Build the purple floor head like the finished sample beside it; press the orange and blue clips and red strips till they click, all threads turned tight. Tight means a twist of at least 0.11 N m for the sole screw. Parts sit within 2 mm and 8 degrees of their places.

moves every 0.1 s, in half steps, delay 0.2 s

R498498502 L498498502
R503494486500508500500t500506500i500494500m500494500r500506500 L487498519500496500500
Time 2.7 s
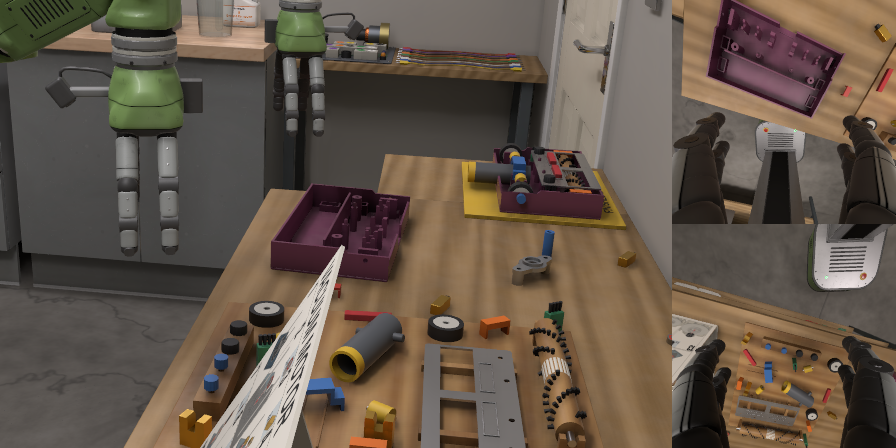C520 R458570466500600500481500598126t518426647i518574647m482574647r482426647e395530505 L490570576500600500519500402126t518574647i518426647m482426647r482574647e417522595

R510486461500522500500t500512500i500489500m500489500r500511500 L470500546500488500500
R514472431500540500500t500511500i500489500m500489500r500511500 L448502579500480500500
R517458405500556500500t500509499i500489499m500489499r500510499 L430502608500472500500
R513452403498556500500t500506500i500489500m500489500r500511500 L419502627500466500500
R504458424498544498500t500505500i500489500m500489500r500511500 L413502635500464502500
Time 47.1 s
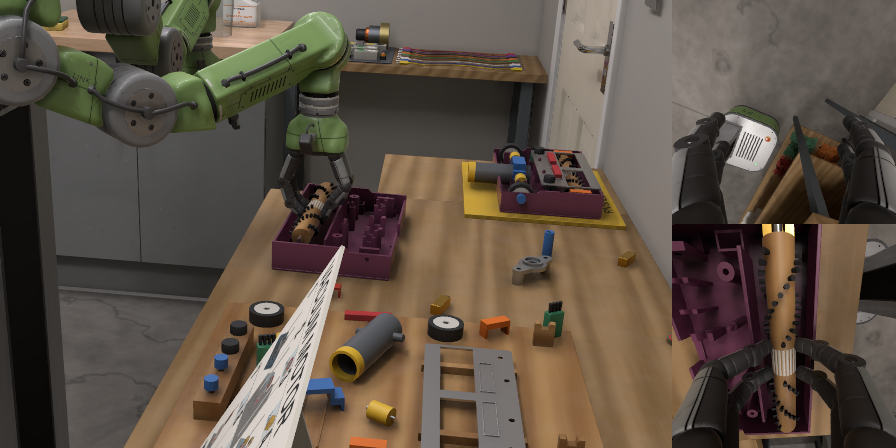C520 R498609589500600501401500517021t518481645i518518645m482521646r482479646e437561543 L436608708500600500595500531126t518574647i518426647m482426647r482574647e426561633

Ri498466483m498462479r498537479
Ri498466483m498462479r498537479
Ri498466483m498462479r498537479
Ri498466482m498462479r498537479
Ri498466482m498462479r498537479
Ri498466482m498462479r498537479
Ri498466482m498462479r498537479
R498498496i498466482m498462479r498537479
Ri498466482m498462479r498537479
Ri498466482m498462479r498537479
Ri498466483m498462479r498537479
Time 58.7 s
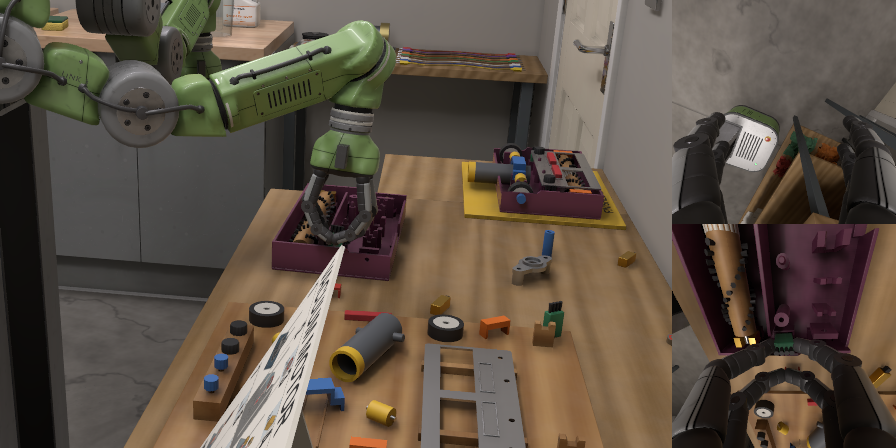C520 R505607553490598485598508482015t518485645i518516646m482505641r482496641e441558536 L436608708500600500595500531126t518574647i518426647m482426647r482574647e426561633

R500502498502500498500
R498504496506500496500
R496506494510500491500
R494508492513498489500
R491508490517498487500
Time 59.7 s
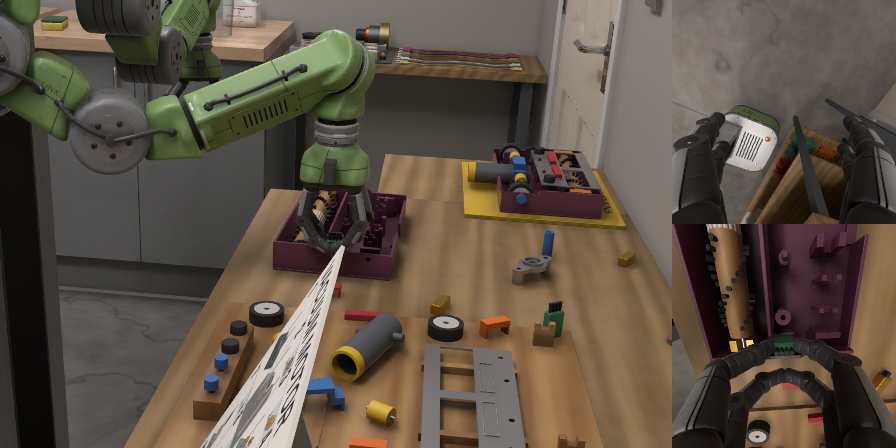C520 R505611552501600500599499484015t518485645i518516646m482505641r482496641e432567532 L435608708500600500595500531126t518574647i518426647m482426647r482574647e426561633

hold
R498500498
Rt501527486i499461476m500473482r500526482
Rt500510496i500485494m500490495r500510495
R498500500t500499500i500500501m500500501r500500501
R498502500i500501500m500501500r500499500
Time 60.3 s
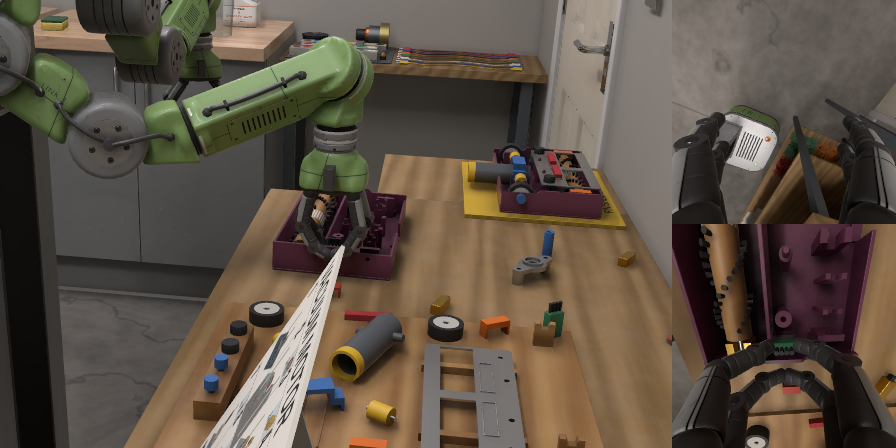C520 R505612552501600499599499484015t518485646i518516646m482506642r482496641e432568532 L436608708500600500595500531126t518574647i518426647m482426647r482574647e426561633

Rt500498500i500501500m500501500r500499500
Ri500501499m500501499r500499499
Rt500497499i500502499m500502499r500498499
Rt500498500
Rt500499500m500501500r500499500
R500498498m500505502r500494502
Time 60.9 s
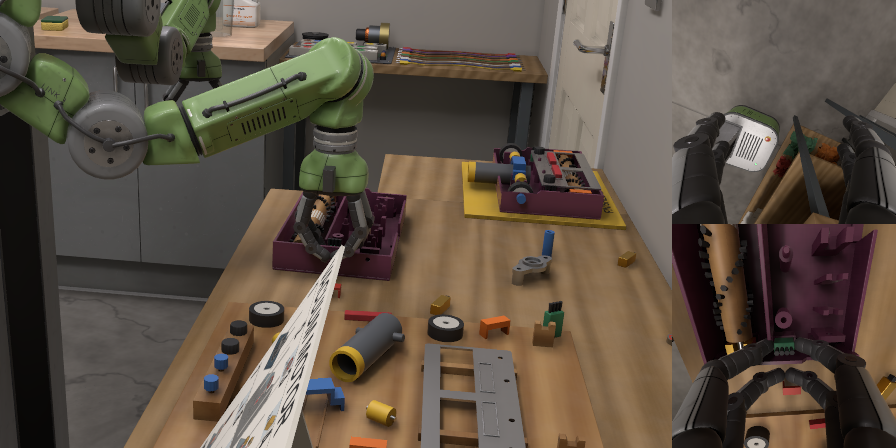C520 R505612552501600499599499484023t518481645i518520646m482509642r482493641e432568532 L436608708500600500595500531126t518574647i518426647m482426647r482574647e426561633

Rt500500501i500501501m500508504r500490504
Rt500499501m500509504r500489504
R498490498m500507503r500492503
R498480500t500499500m500505501
R498466500m500503501r500497501
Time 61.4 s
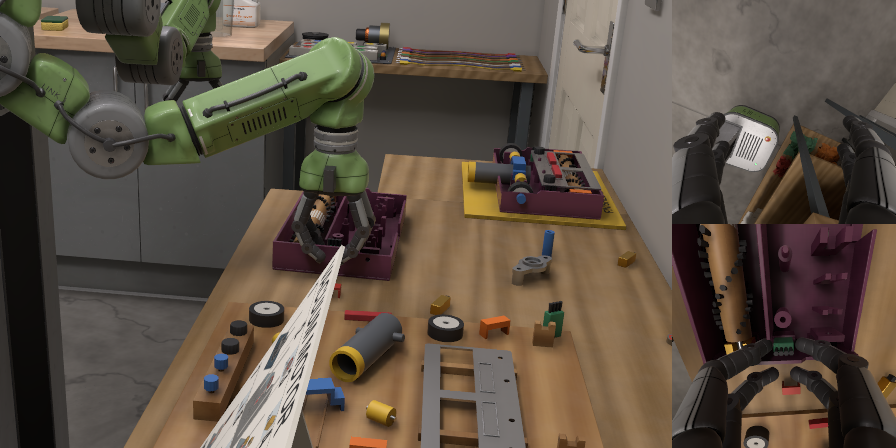C520 R505612552501600499599499484025t518480646i518521646m482517645r482483645e432567532 L436608708500600500595500531126t518574647i518426647m482426647r482574647e426561633

R498460498
R498472498
hold
hold
hold
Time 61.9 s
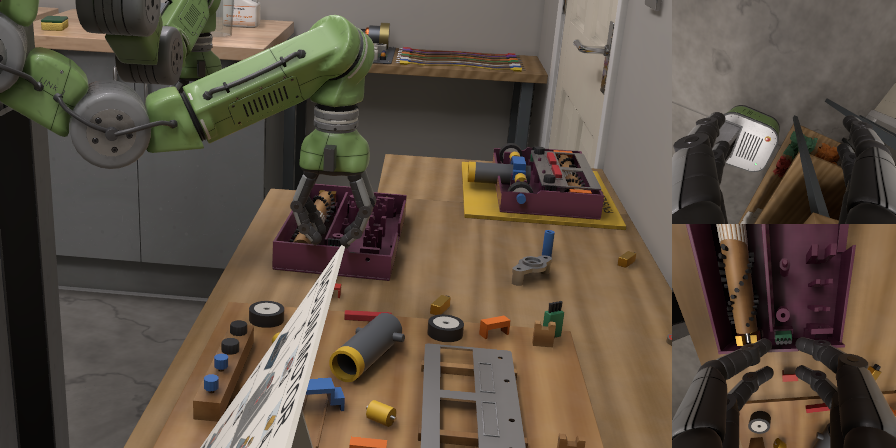C520 R505605552501600499599499484026t518479646i518521647m482521647r482479646e433564532 L436608708500600500595500531126t518574647i518426647m482426647r482574647e426561633

R513480489500496500500t500497500i500503500m500503500r500497500
R531464476498490498500t500496500i500504500m500504500r500496500
R564472453494482496500
R595492433490476497500
R610498422488474497500
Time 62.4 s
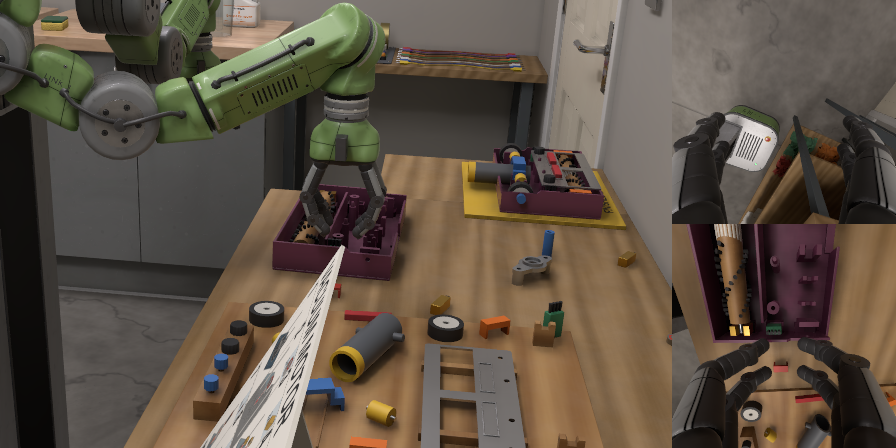C520 R512600547502600497600497491033t518476646i518524647m482524647r482476646e439560533 L435608708500600500595500531126t518574647i518426647m482426647r482574647e426561633

R614498420488474497500e588472491
R614498420488472497500e587466487
R612498420486472497500
R610498418486472495500
R612498420488472495500
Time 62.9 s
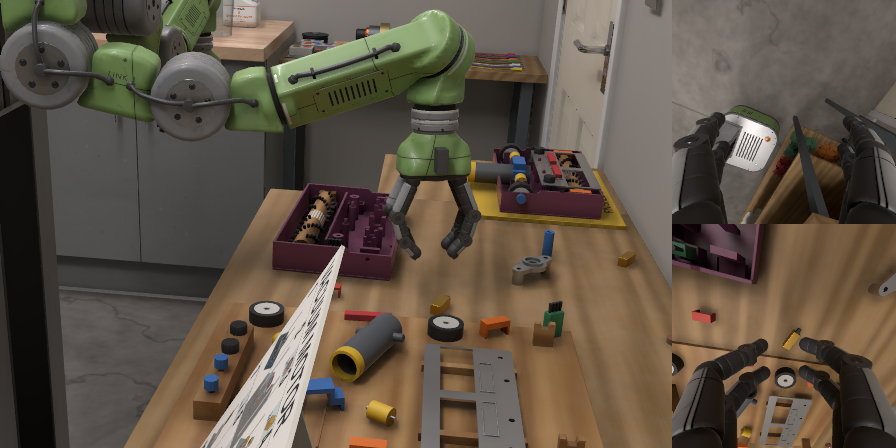C520 R543600526505599487599498517034t518475646i518525647m482525647r482475646e464552530 L436608708500600500595500531126t518574647i518426647m482426647r482574647e426561633

R612500420488472497500
R608500424486474497500
R585506439488478497500
R558510459492484496500
R527508479
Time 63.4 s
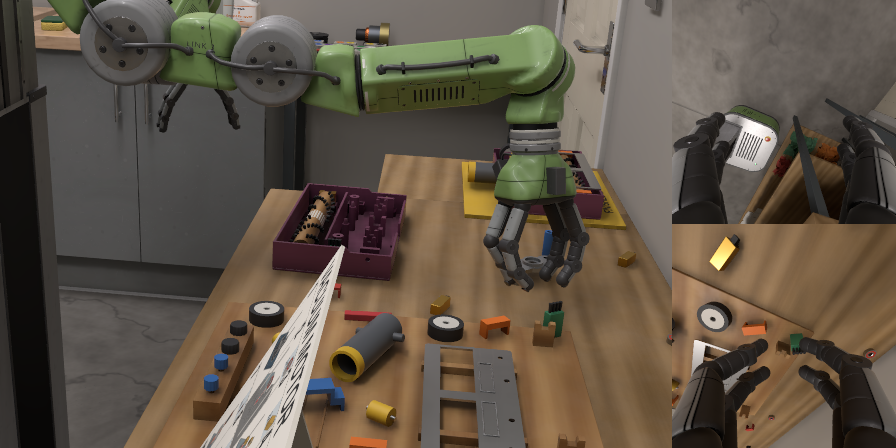C520 R571601506509597478592500540034t518475646i518525647m482525647r482475646e488538524 L436608708500600500595500531126t518574647i518426647m482426647r482574647e426561633

R508502494
R498502500500498498500
hold
hold
hold
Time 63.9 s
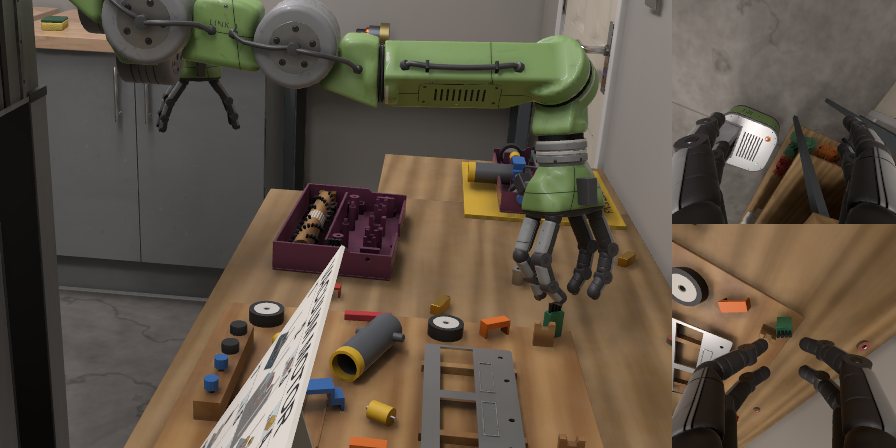C520 R575602504511597477590500543034t518475646i518525647m482525647r482475646e491535523 L435608708500600500595500531126t518574647i518426647m482426647r482574647e426561633

hold
hold
R496498502
hold
hold
hold
